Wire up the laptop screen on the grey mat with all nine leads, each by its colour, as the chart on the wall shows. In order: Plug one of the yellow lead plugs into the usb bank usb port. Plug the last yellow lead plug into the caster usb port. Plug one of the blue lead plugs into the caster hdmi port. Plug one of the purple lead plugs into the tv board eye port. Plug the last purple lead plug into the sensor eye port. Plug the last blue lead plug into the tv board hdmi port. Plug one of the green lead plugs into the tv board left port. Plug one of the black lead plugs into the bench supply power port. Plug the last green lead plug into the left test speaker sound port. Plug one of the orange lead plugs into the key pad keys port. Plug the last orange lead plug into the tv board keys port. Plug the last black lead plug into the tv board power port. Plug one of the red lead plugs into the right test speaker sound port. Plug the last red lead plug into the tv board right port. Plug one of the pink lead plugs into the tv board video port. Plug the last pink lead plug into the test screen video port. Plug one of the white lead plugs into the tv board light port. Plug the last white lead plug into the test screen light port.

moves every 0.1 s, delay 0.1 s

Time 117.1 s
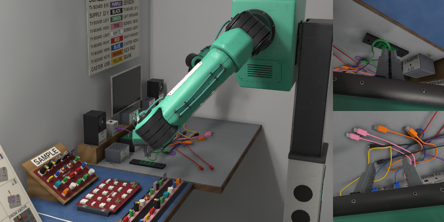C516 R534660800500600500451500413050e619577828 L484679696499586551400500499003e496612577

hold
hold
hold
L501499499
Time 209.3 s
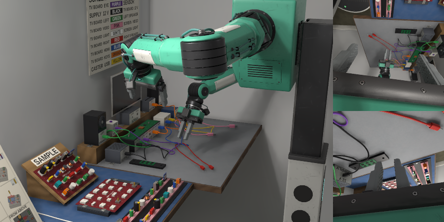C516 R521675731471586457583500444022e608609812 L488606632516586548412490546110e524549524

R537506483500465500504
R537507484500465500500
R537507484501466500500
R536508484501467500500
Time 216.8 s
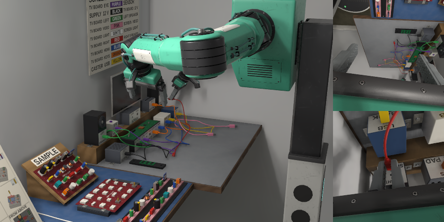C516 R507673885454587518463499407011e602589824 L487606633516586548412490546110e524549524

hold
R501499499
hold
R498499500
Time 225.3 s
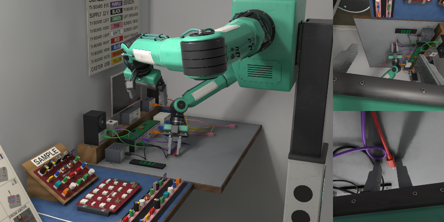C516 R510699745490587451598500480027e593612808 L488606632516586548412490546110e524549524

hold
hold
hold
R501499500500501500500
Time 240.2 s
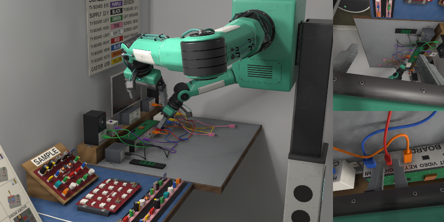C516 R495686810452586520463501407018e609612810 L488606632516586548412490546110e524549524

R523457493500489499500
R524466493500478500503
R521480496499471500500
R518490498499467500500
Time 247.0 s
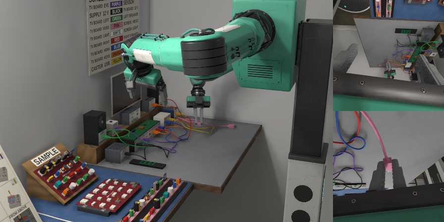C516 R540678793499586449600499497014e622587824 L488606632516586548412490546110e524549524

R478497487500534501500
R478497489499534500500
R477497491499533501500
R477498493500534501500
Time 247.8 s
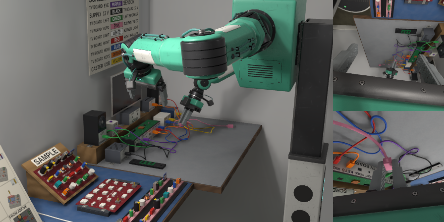C516 R519677786454585474549500413014e625589823 L488606632516586548412490546110e524549524

R476501499501534500500
R476501501500535501500
R476502502500534501500
R475506502501534500500
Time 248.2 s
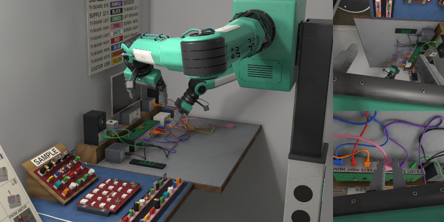C516 R508677786447585500500499400014e623603815 L488606632516586548412490546110e524549524

R475515503501529500500
R478526505501519500500e476531473
R482531506500510500500
R486528506
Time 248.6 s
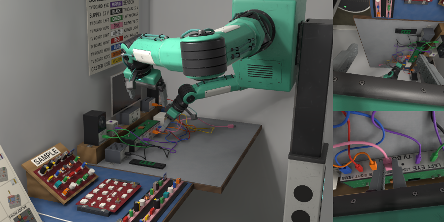C516 R497685788450584519464500407014e614620802 L487606632516586548412490546110e524549524

R492519504
hold
hold
R502499500
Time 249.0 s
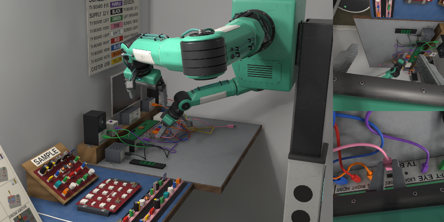C516 R494692790450584520463500407014e610624799 L488606632516586548412490546110e524549524

hold
R500500501
R498499502
R497498503
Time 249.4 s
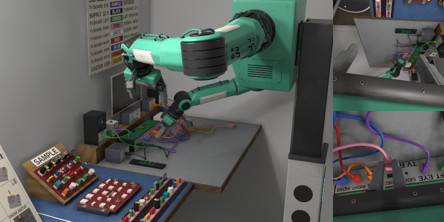C516 R493692790450585520463500407014e610624799 L488606632516586548412490546110e524549524

R496498504
R496498504
R496498503
R496498503500500499500
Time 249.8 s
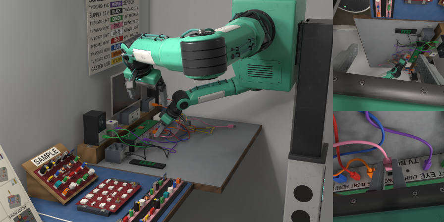C516 R491692791450585520463500407014e608624799 L488606632516586548412490546110e524549524

R496499503
R496499502
R496499502
R496499502
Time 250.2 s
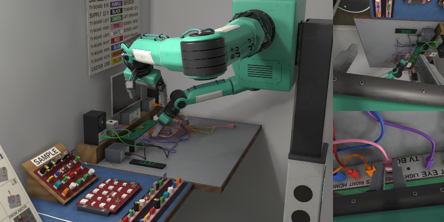C516 R489692792451585519463500407014e606624799 L488606632516586548412490546110e524549524

R496499502
R496500502
R494500503500500501500
R493500503
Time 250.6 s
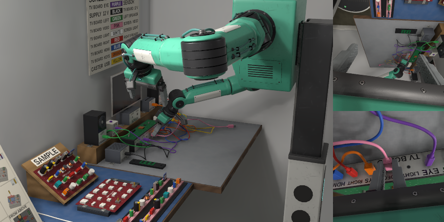C516 R488692793451585519463500407014e604624799 L488606632516586549412490546110e524549524

R493500503
R491500504501500502500
R490500505501500503500
R488500506
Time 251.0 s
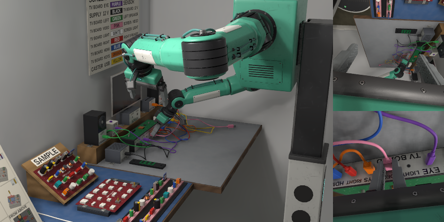C516 R487692793451585520463500407014e603624798 L488606632516586549412490546110e524549524

R489499505
hold
R490500505501500503500
hold
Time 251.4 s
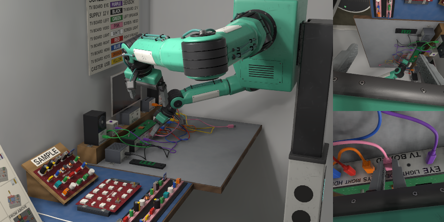C516 R486692794451585520463500407014e602624798 L488606632516586549412490546110e524549524

hold
R496500503501500502500
R500500501500500500510
R501500500500500500507
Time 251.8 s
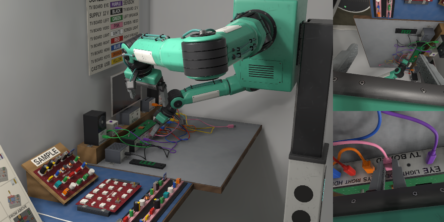C516 R486692794452585520463500407014e602624798 L488606632516586549412490546110e524549524

hold
hold
R504496500
R506488498
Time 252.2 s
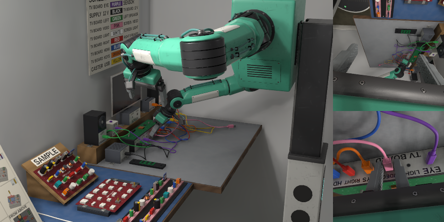C516 R486692794452585520463500407021e602624798 L487606632516586549412490546110e524549524

R510478497
R515465495
R520457494500501500500e515484517
R527458500500508500500
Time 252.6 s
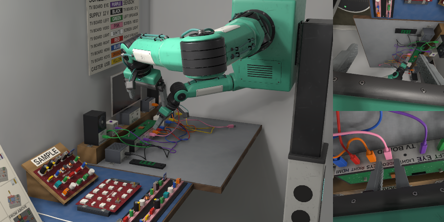C516 R491680792451585520463500407021e607622801 L487606632516586548412490546110e524549524

R533465508500517500500
R535481517500525499500
R535495524500530499503
R534503527500532499500
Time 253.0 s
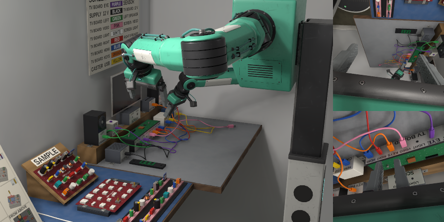C516 R505668796459585533438500421021e616618805 L488606632516586549412490546110e524549524

R534505527500533500500
R535505526500533500500
R535505525500533499500e507508491
R535505524500533499500e505507491
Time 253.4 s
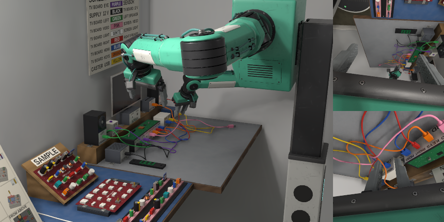C516 R520670807479586547408500460024e622621800 L488606632516586548412490546110e524549524

R535505524500533500500e505508490
R535504523500533500500e505509489
R536504523500533499503e504509489
R534504522500532500500e503508490
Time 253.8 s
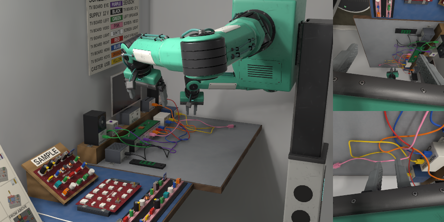C516 R535672818505586551400500510024e625624796 L488606632516586548412490546110e524549524

R534505521500532500500e502508490
R534504522501532499500e501507490
R534503521501532500500e500507490
R534504520500532500500e500507491
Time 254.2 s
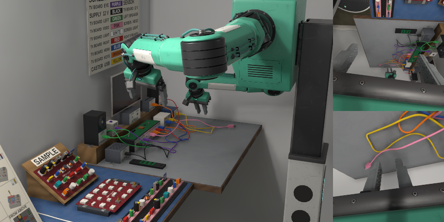C516 R550674827528586542417500555027e627627792 L488606632516586548412490546110e524549524

R534504520500532500503e498507492
R532503520500532500500e496506493
R532504519500532500500e495505494
R532504518500532500500e497500500
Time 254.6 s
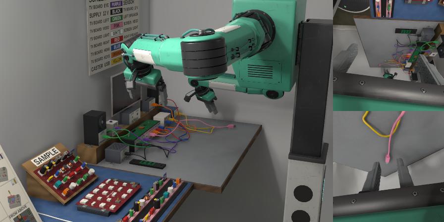C516 R564676835545586523453501588030e626630788 L488606632516586548412490546110e524549524

R532504519501532500500e503491512
R531508518501530500500e503491511
R529513516500526500500e499499502
R521518509500516501500e498503497
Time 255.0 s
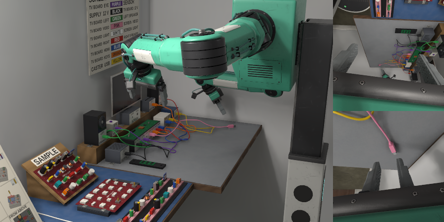C516 R578680843550586500498500600030e627628790 L488606632516586548412490546110e524549524

R511519502500506500500e500503496
R505513499
R501504499501499500500
hold
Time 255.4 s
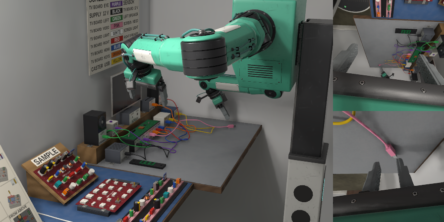C516 R582687844550586495509501600030e627630789 L488606632516586548412490546110e524549524

R501499500
R502500500500499500500
R505503500500493500500
R509507500500487500500
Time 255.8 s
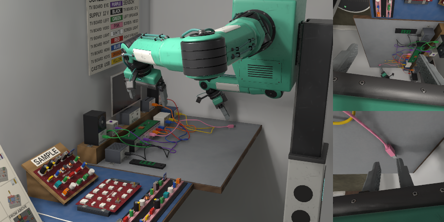C516 R583687844550586497506500600030e627630789 L488606632516586548412490546110e524549524

R513511501500481500500
R514514501500478501500
R511515499500484501500
R506515495500493500500
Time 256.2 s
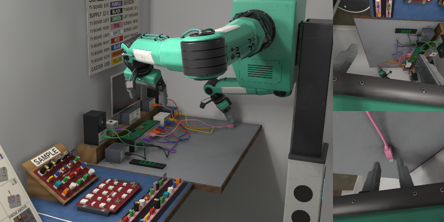C516 R588692845549587511478500598030e636628788 L488606632516586548412490546110e524549524

R503509492500498500500
R502502491
R500493493
R496487495
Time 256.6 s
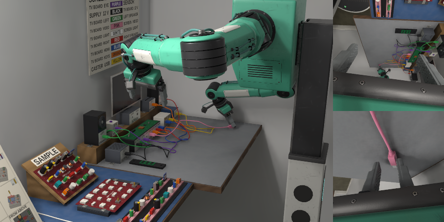C516 R588695842549587513475500597030e639628786 L487606632516586548412490546110e524549524

R492482499e497496507
R490481502
R494487502
R498496500
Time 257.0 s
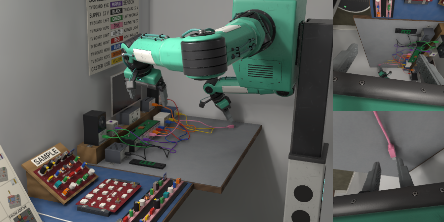C516 R585688841548587513475500597030e638627788 L488606632516586548412490546110e524549524

R501499500
hold
R502501501500499500496
R505508506500496500500
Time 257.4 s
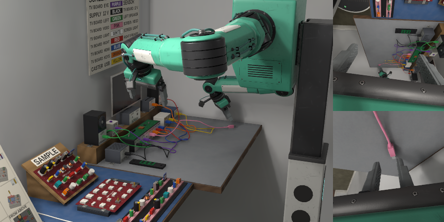C516 R585688842548587513475500597030e638627788 L488606632516586548412490546110e524549524

R509515511500494500500
R507517510
R503515508500498500500
R499509508
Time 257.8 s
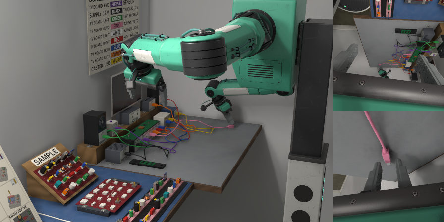C516 R587694845548586515469500595026e638627788 L488606632516586548412490546110e524549524

R497502509
R496499510
R498499510
R499499506
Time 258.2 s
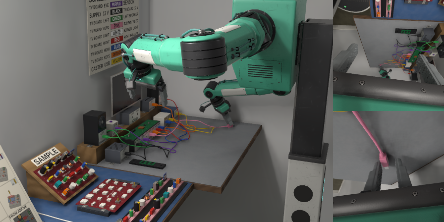C516 R586696850548586515469500595026e635627790 L488606632516586548412490546110e524549524

hold
hold
R499497498500497501500
R497496497500494501500
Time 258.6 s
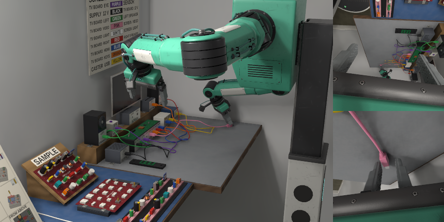C516 R585696851548587516468500595026e634626791 L488606632516586548412490546110e524549524

R498495498500495500500
R499494500500498500492
hold
R500499501
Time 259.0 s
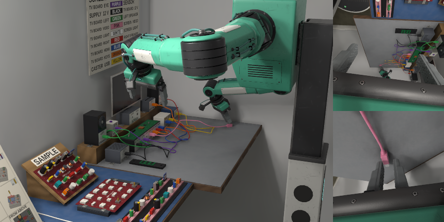C516 R584694850546587519463500593018e635626791 L488606632516586548412490546110e524549524

hold
R501501500
R501502500
R501502500
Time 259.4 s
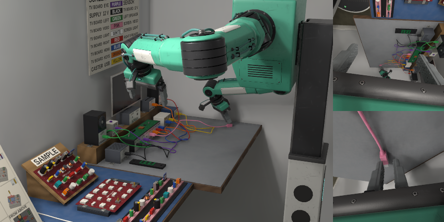C516 R584694850546587518463500593018e635626791 L488606632516586548412490546110e524549524

hold
R500500499
hold
hold
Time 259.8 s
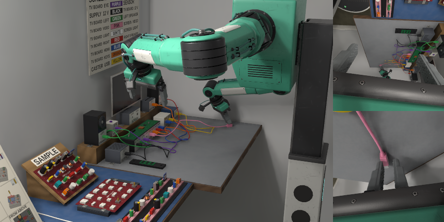C516 R584695850546587518463500593018e635626791 L488606632516586548412490546110e524549524

R502500500
R502501501
hold
hold
hold
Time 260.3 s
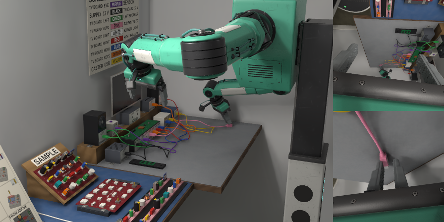C516 R584695851546587518463500593018e635626791 L488606632516586548412490546110e524549524

R502500497501500500500
R503501494
R503502493
R503502494
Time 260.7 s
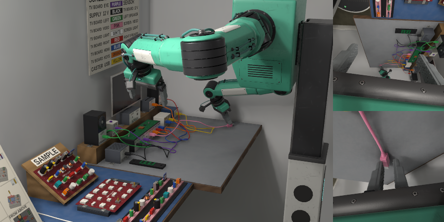C516 R585695849546586519463499593018e636626790 L488606632516586548412490546110e524549524

R502503495
R502503496
R502503496e502498501
R502502497e502498501
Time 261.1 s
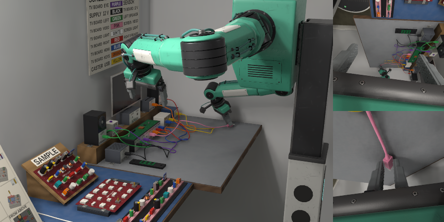C516 R586696847546586519463499593018e637627789 L488606632516586548412490546110e524549524

R503502497
R502503497
R502503498
R502503498
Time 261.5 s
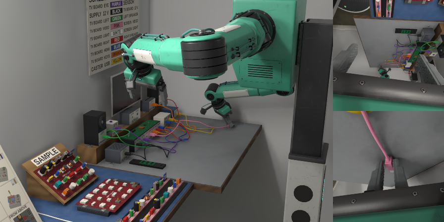C516 R586698846546587519463499593018e638627789 L488606632516586548412490546110e524549524

hold
hold
hold
R501499499499498500505
